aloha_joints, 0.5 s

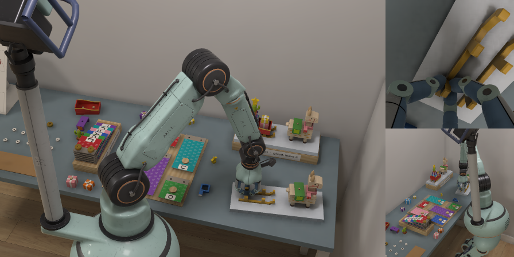R joints 49 35 119 19 20 107, 255 -325 32, 1 -1 -100, -99 -12 -1, 1, tips 0 -14 146, 4 4 145, -5 4 145. Torso joints 272. Base. Camera -800 -402 1354, 69 18 -70, 25 -97 -1
[0.852, 0.618, 2.081, 0.332, 0.353, 1.859, 0.01, 0.000, -0.014, 0.146, 0.004, 0.004, 0.145, -0.005, 0.004, 0.145, 0.272, 0.000, 0.000, 0.000]

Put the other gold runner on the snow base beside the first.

[0.851, 0.620, 2.082, 0.333, 0.350, 1.859, 0.13, 0.000, -0.025, 0.146, 0.013, 0.008, 0.146, -0.014, 0.008, 0.146, 0.272, 0.000, 0.000, 0.000]
